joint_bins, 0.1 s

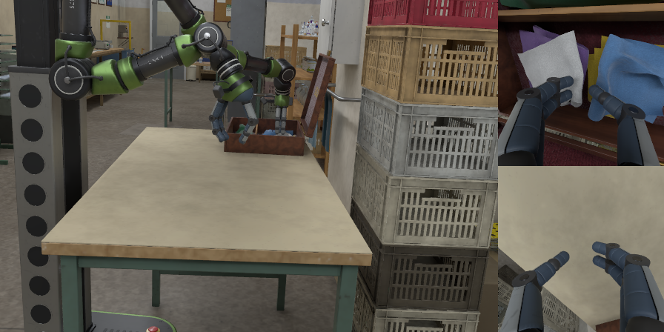R joints -5 -11 125 -16 -77 -157, 443 -219 1032, 0 0 -100, -94 34 0, 34, tips 0 -26 145, 12 25 147, -12 25 146. L joints 38 34 47 -22 -66 -121, 536 585 908, 1 -25 -97, -1 97 -25, 23, tips 0 21 145, 12 -19 146, -12 -19 147. Torso joints 784. Base. Camera 593 -1505 1286, -8 97 -25, 99 9 5

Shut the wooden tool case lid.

128 128 128 128 128 128 69 128 128 128 128 128 128 128 128 128 128 125 138 128 124 124 56 128 128 128 128 127 128 128 127 128 128 128 128 128
